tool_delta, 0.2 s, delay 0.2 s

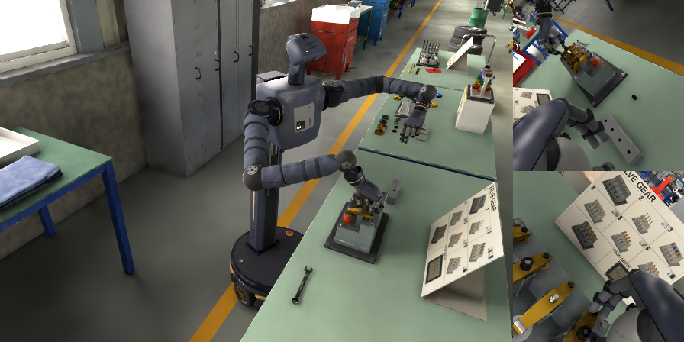R 416 796 1046, 0 100 0, 98 0 -18, 21, tips 10 31 123, 24 67 126, 6 66 125, -10 40 66, -21 39 60. L 704 736 1502, 0 100 0, 62 0 78, 23, tips 15 -27 124, 24 -66 125, 6 -66 125, -9 -40 66, -21 -39 59. Base. Camera 1823, 1 53 85, 100 -3 0

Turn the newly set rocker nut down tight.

R515503500500500500506t508494501i500500500m500500500r500500500l500500500 L501501500500500500499t500500500i500499500m500499500r500500500l500500500 B500500500
